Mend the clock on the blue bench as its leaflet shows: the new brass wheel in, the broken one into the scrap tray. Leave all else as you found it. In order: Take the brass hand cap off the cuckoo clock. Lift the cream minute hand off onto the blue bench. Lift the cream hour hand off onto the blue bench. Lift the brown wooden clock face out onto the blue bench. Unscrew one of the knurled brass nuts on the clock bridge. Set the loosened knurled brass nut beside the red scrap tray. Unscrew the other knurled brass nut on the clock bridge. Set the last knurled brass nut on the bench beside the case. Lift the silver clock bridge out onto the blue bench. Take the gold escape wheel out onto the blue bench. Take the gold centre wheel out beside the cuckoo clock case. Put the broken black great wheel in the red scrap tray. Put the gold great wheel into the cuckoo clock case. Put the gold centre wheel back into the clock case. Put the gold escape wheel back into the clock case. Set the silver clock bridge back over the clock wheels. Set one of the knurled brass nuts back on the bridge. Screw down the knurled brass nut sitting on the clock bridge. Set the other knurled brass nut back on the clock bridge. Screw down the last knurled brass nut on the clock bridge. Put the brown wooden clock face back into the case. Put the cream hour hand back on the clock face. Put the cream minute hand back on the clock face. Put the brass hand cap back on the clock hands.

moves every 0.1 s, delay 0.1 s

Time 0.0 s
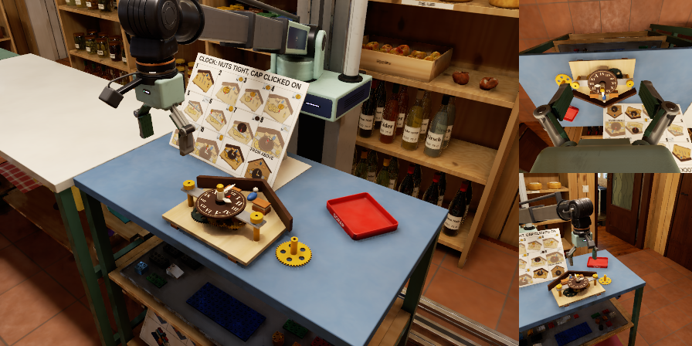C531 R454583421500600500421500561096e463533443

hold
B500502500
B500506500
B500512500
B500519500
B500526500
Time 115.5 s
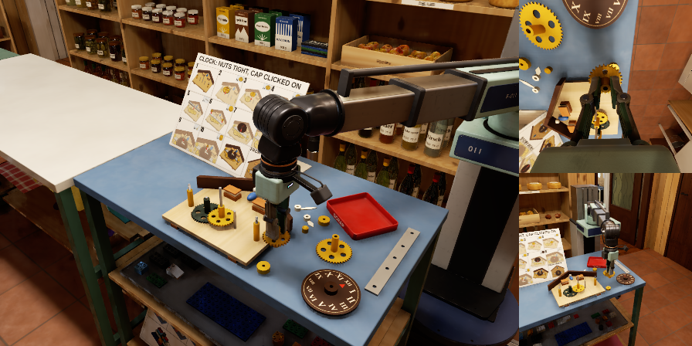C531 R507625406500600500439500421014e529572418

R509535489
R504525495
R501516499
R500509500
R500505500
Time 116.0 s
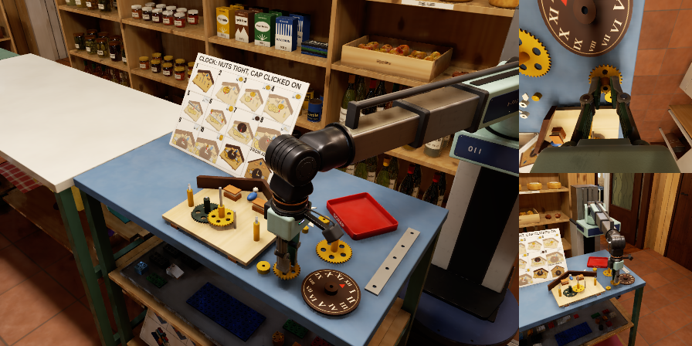C531 R511638402500600500439500421014e531582416

hold
hold
R500501500500500500514
hold
hold
hold
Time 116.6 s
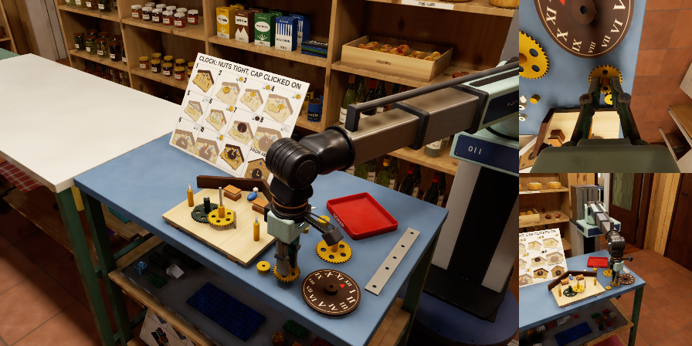C531 R511639402500600500439500421029e531582416

hold
hold
R500495500
R500487500
R498475502
R495465506
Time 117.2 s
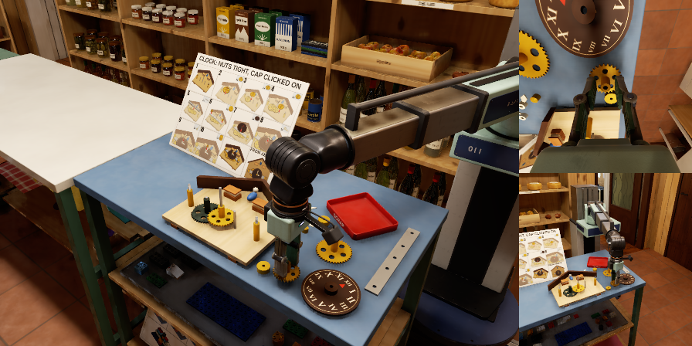C531 R510636402500600500439500421029e531579416

R486460515
R476459527
R466463538
R461466544
R458469547
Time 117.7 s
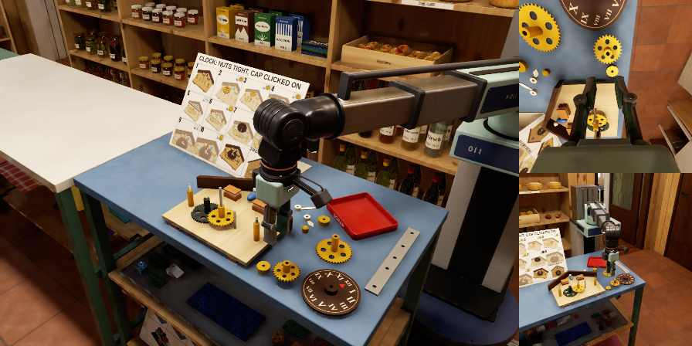C531 R502620412500600500439500421029e522565426

R457471548
R458473548
R458475547
R462486543
R467503537
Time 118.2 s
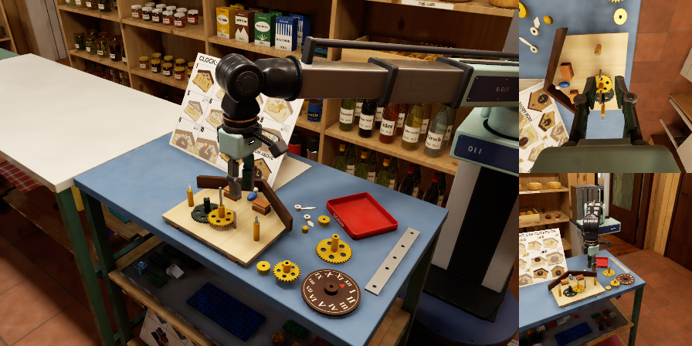C531 R484609431500600499439499421029e506555443

R474525528
R482545520
R489556513
R494555506
R498545502
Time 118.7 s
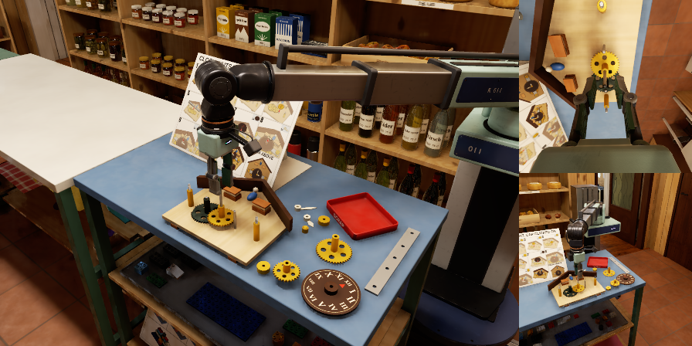C531 R476620441500600499439500420029e499566450

R500532501
R500519500
R500510500
hold
hold
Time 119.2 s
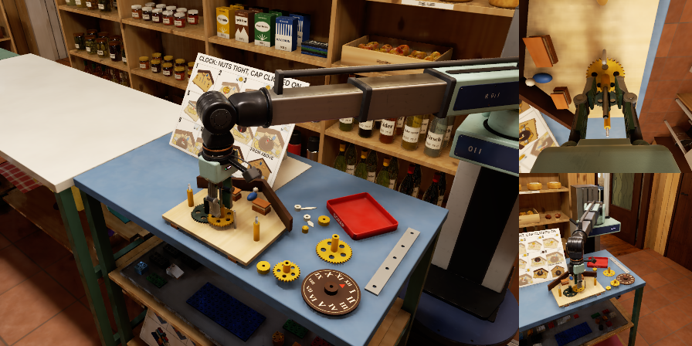C531 R475633442500600500439500421029e499578450

hold
R500500500500500500480
hold
hold
hold
hold
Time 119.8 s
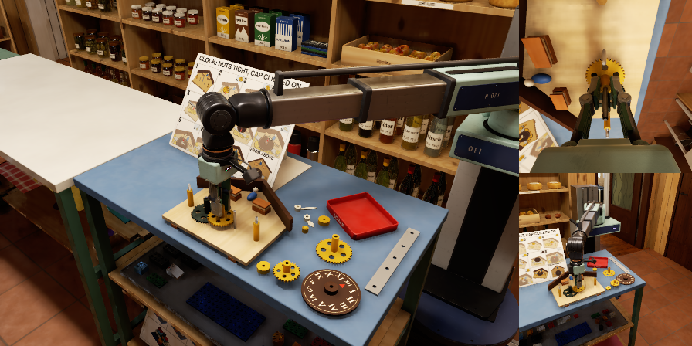C531 R475634442500600500439500421014e499578450

hold
R500498500
R500491500
R500481500
R500464500
R501449500
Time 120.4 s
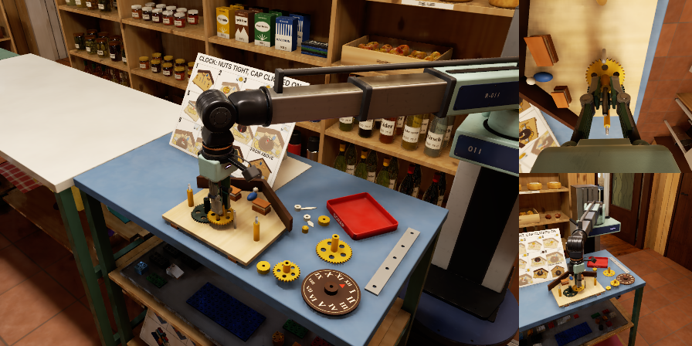C531 R475630442500600500439500421014e499573450

R501440500
R500438501
R493449503
R484463508
R469483515
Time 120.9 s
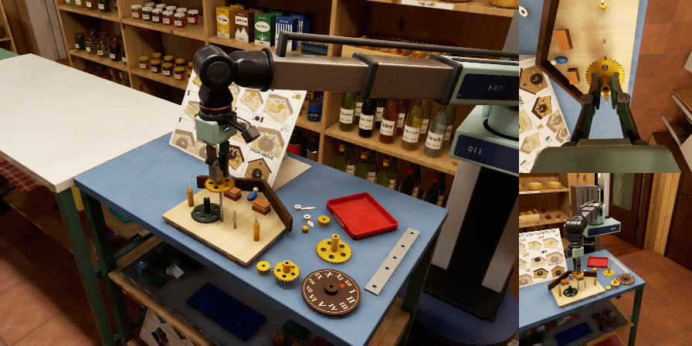C531 R475609442500600500439499420014e498556450

R456499522
R447513526
R444522527
R444528527
R445533527
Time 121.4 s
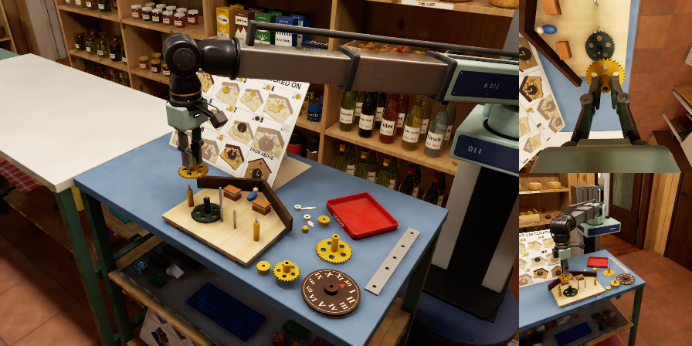C531 R455609452500600500439500420014e476557459

R447536526
R450540524
R457545522
R464548518
R476544512
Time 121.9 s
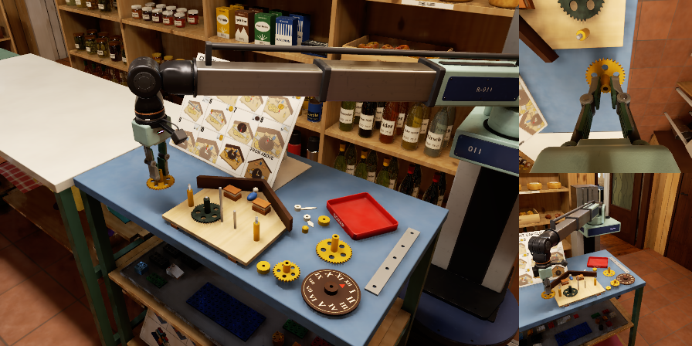C531 R434626462500600500439500420014e457572468

R487535507
R495523502
R499515501
R500508500
hold
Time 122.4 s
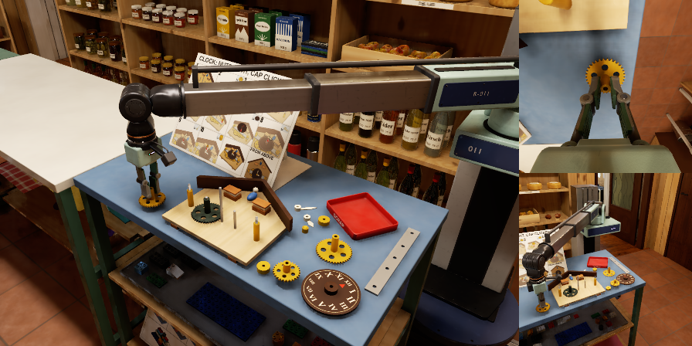C531 R429638464500600500439500421014e454582469

hold
R500500500500500500514
hold
hold
hold
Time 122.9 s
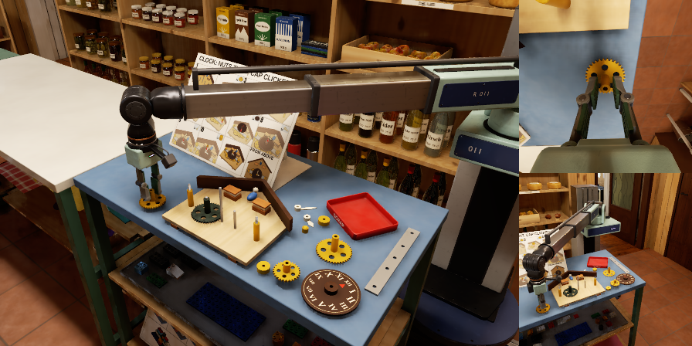C531 R429639464500600500439500421028e454582469

R500499500
R500492500
R501484499
R503472498
R509465496
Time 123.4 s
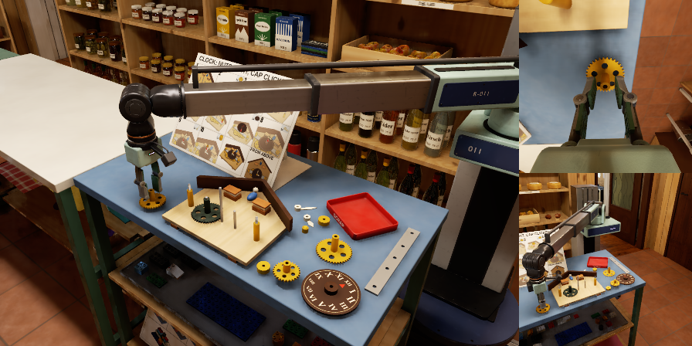C531 R429636464500600500439500421029e454580469

R522465491
R537469485
R550477479
R557484476
R560490475
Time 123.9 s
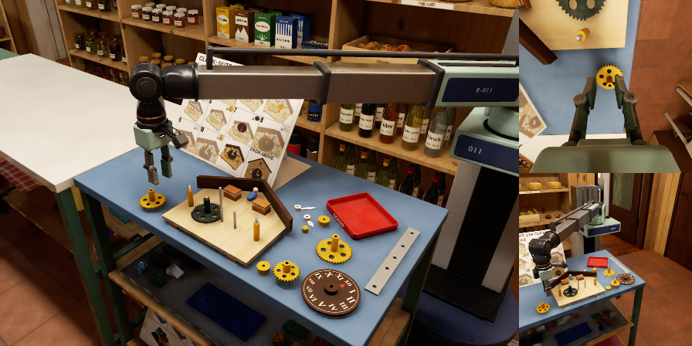C531 R442623459500600500439500421029e469567464

R560497475
R552507479
R542516482
R526526489
R513531494
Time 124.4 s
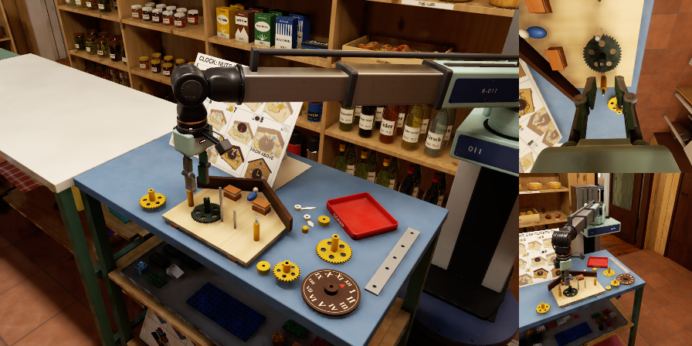C531 R464624450499600500439500421029e489570457

R504528498
R501520500
R500511500
R500505500
hold
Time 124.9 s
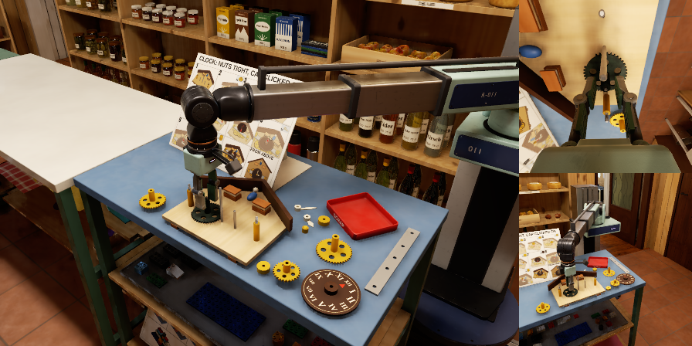C531 R466633449500600500439500421029e490578456

hold
hold
R500500500500500500480
hold
hold
hold
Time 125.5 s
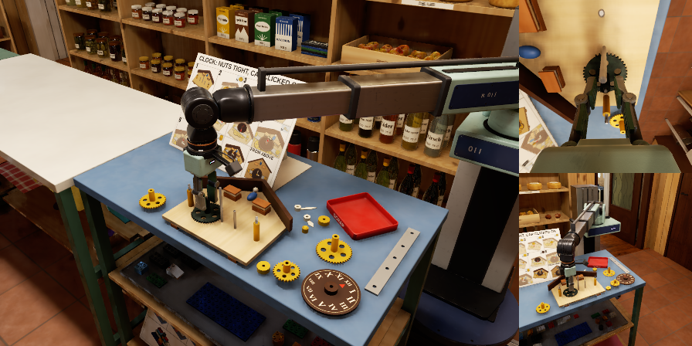C531 R466634449500600500439500421019e490578456

R500498500
R500492500
R500481500
R500465500
R500450500
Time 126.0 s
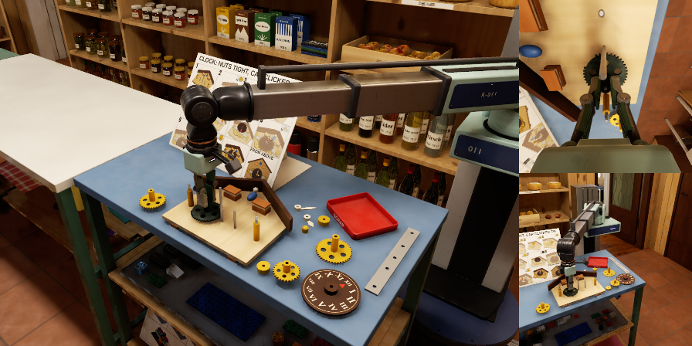C531 R466630449500600500439500421014e490573456

R500441501
R501439501
R508449501
R517463500
R535480500
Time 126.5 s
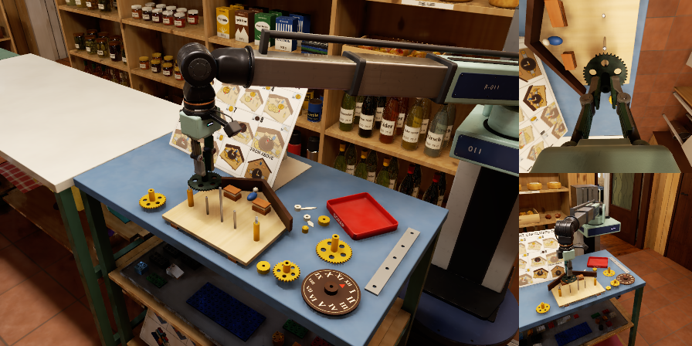C531 R467608449500600500439500421014e492554456

R550494501
R561505502
R566511502
R566515502
R566516502
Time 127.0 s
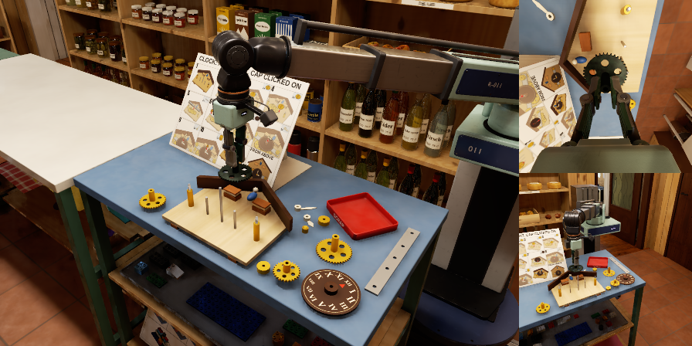C531 R489607449500600500439499421014e516555458

R566516502
R566516502
R566516501
R566516502
R566516502
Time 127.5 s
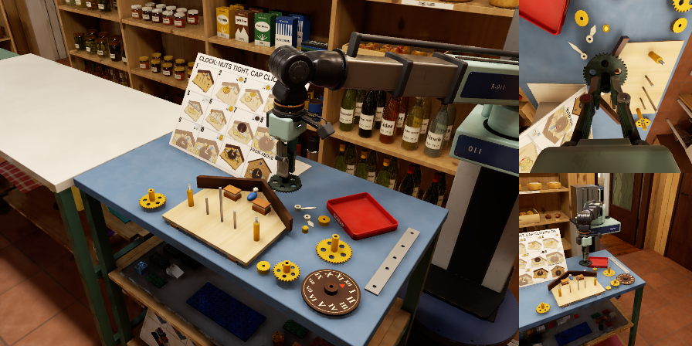C531 R517614450500600500439500421014e543562459

R566516502
R566518502
R565520501
R561523501
R553524502
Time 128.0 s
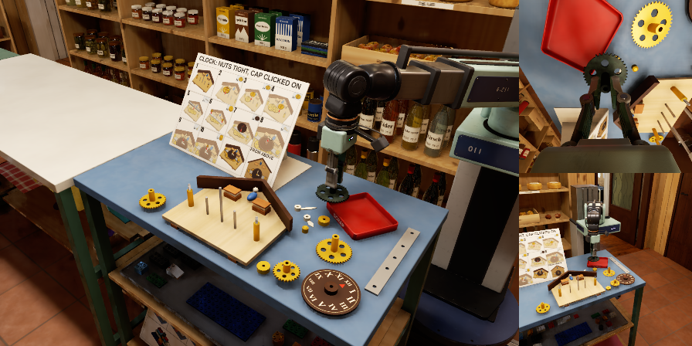C531 R545622450499600500439500421014e570569462

R539523502
R524520501
R511514500
hold
R501502500
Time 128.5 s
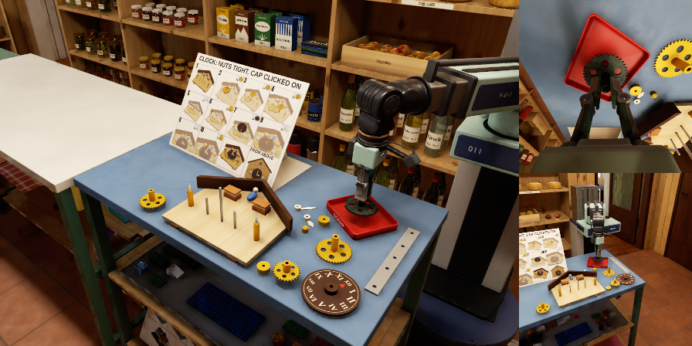C531 R558630451500600500439500421014e580575463

hold
hold
R500507500
R500514500
R500517500
R500514500
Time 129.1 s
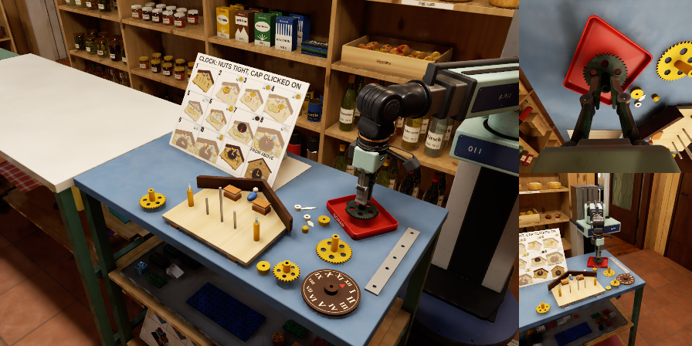C531 R558633451500600500439500421014e580578463

R500510500
R500507500
R500504500
hold
hold
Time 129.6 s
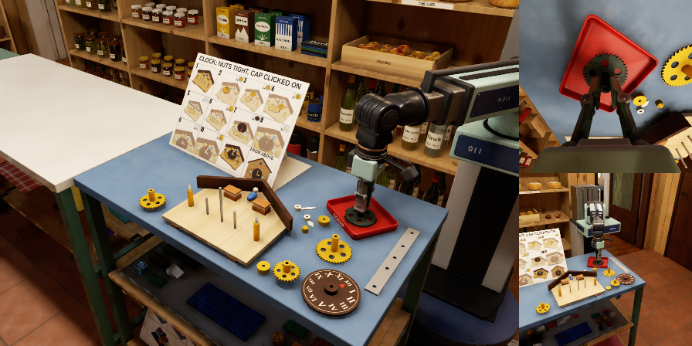C531 R558637451500600500439500421014e580582463

hold
R500500500500500500513
hold
hold
hold
hold
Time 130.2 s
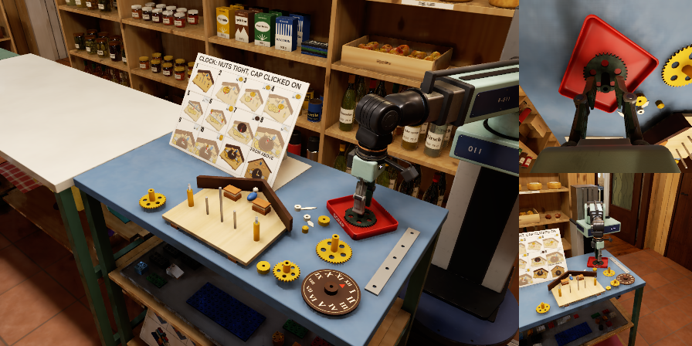C531 R558638451500600500439500421028e580582463

hold
R500499500
R500493500
R500485500
R500475500
R499470498
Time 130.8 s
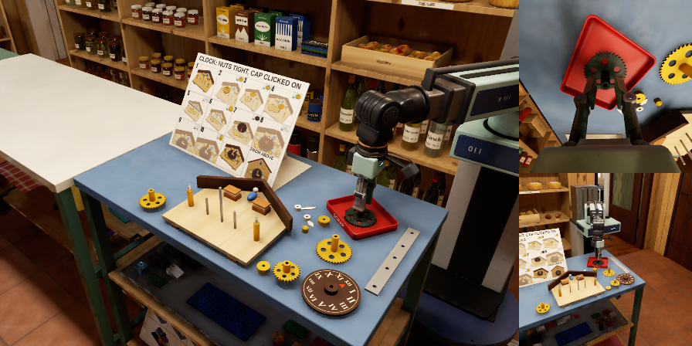C531 R558634451500600500439500421028e580580463

R491472486
R482479472
R473488459
R468495452
R466500450
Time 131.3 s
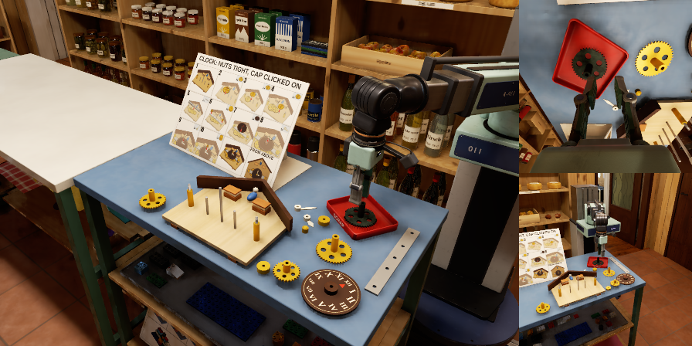C531 R550625439500600500439500420028e572571452

R466503449
R470508455
R476514463
R484517476
R491518487
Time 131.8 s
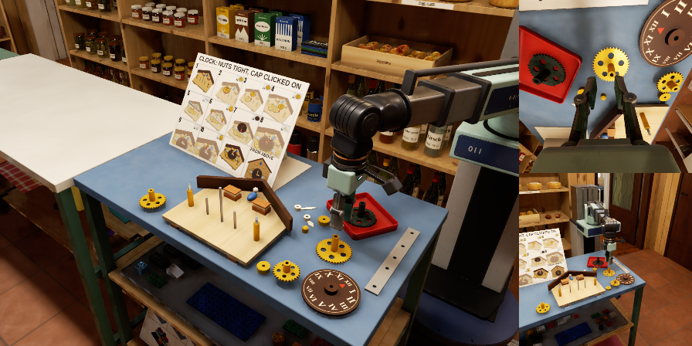C531 R538629422500600500439500420028e559574436

R497512495
R499506498
R500502499
hold
hold
R500503503
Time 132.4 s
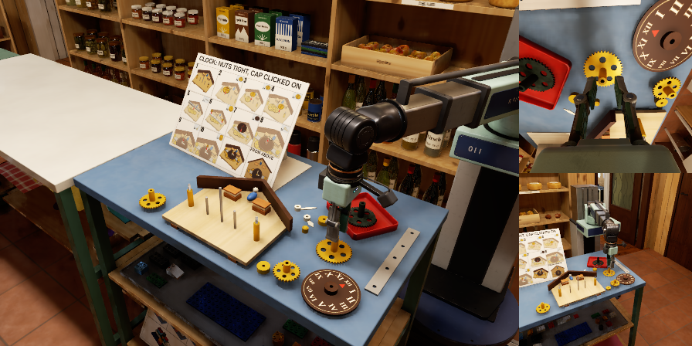C531 R537632420500600500439500421028e558577435

R500506506
R500510506
R500514503
R500515501
R500513500
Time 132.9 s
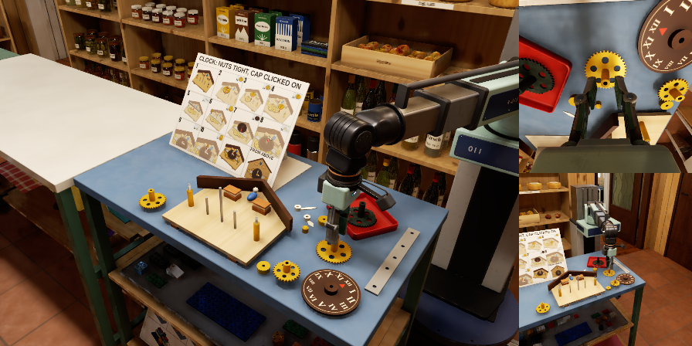C531 R538636422500600500439500421028e558580436

R500508500
hold
hold
R500500500500500500481
hold
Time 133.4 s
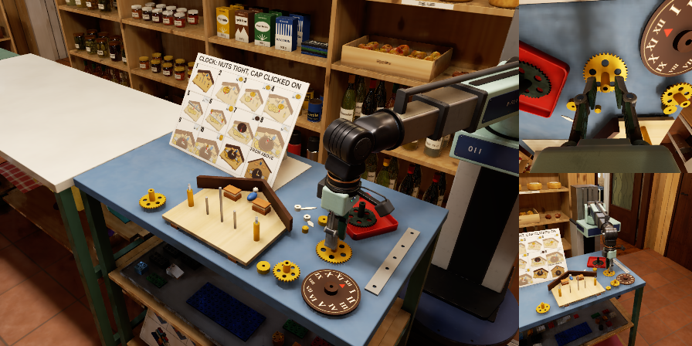C531 R538638422500600500439500421027e558582436

hold
hold
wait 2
R500492500
R498483501
R486470506
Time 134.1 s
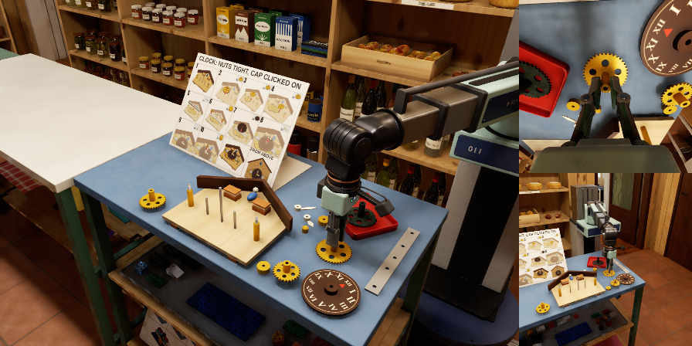C531 R537638422500600500439500421014e558582436

R471462511
R457459516
R449461518
R445465521
R442467521
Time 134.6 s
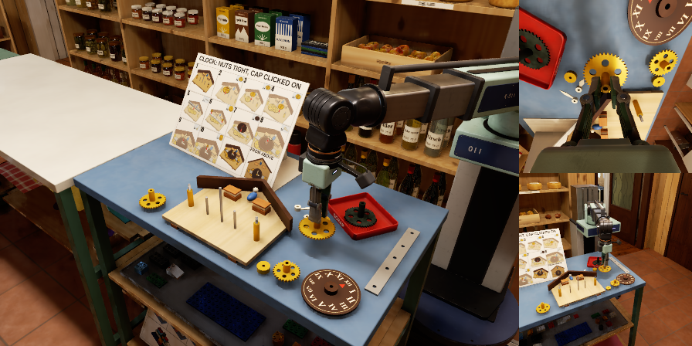C531 R523622427500600500439500421014e542567440

R441470522
R440472522
R440474523
R439476523
R438479524
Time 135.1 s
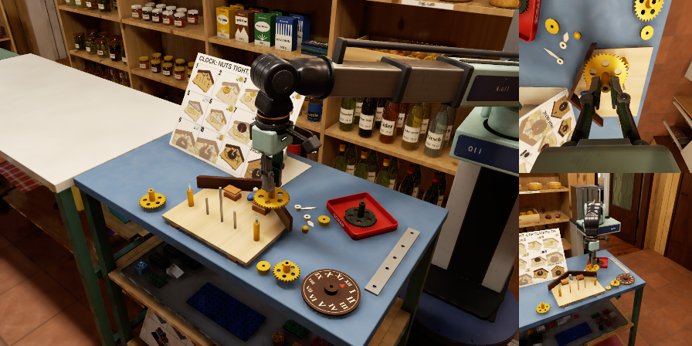C531 R498610437500600500439500420014e518557447

R438481523
R438486523
R440492522
R452504518
R466516513
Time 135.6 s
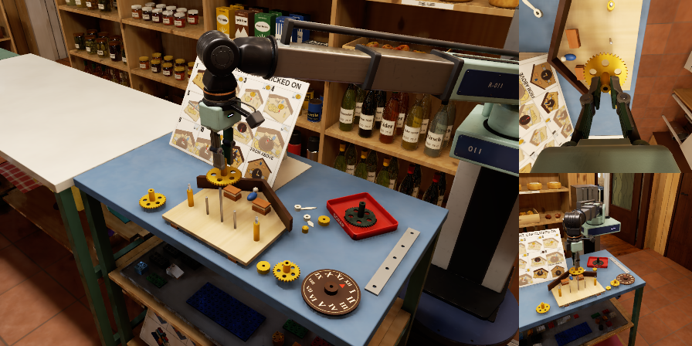C531 R472604446500600500439500421014e494552455

R482529507
R492537503
R498535501
R500526500
R501514500
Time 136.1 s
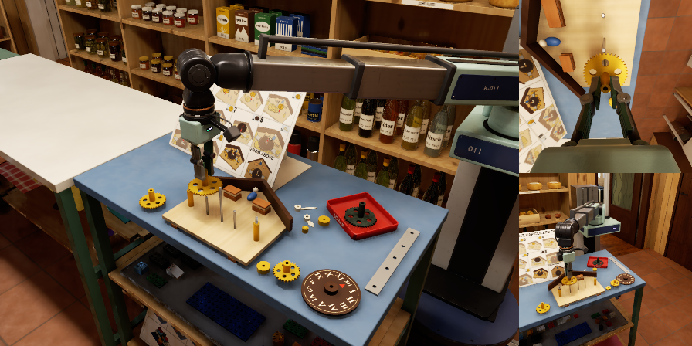C531 R466617449500600500439500421014e490563456

hold
hold
hold
R500500500
R500502500
R500504500
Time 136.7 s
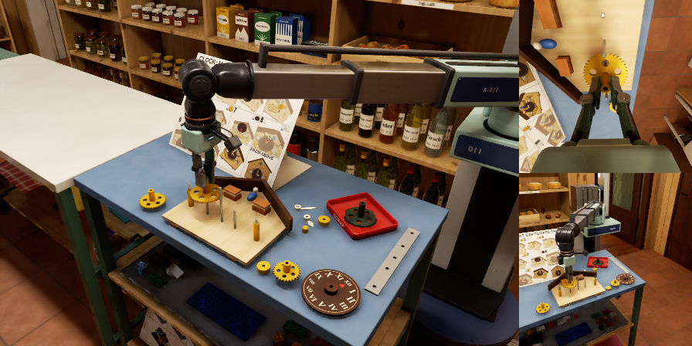C531 R466619449500600500439500421014e490565456

R500505500
R500506500
R500506500
R500506500
R500504500
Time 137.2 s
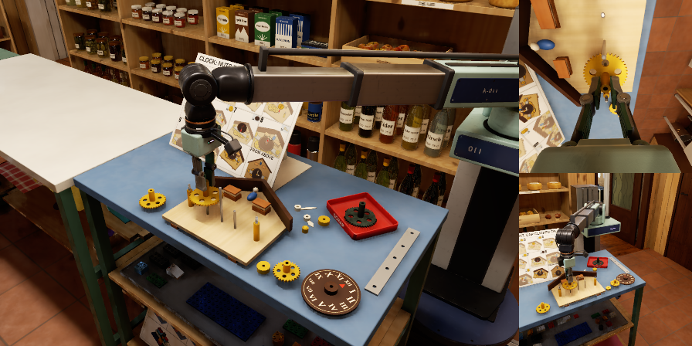C531 R466621449500600500439500421014e490567456

hold
hold
hold
R500511500
R500522500
R500527500
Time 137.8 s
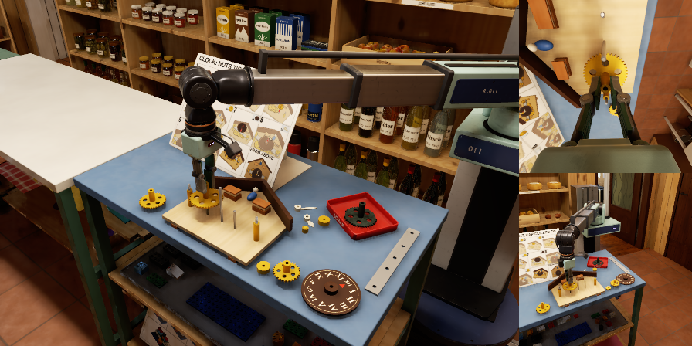C531 R466624449500600500439500421014e490571456

R500524500
R500517500
R500512500
R500506500
hold
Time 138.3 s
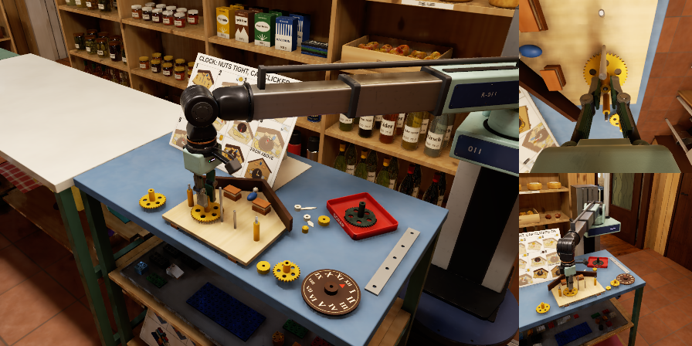C531 R466633449500600500439500421014e490577456

hold
hold
R500500500500500500514
hold
hold
hold
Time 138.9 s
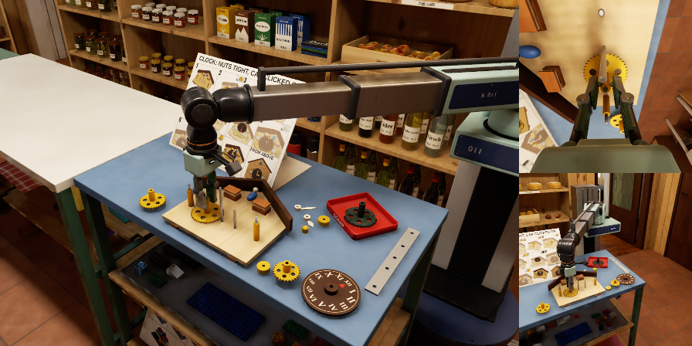C531 R466633449500600500439500421028e490578456

R500496500
R500489500
R499479501
R497471502
R487469506
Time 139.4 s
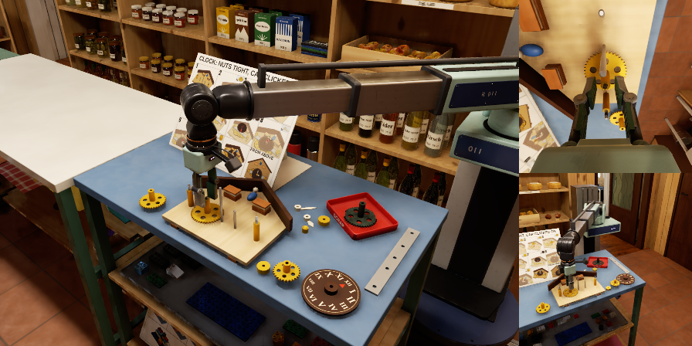C531 R466629449500600500439500421028e490572456

R473475512
R459484517
R449494521
R443502524
R441508525
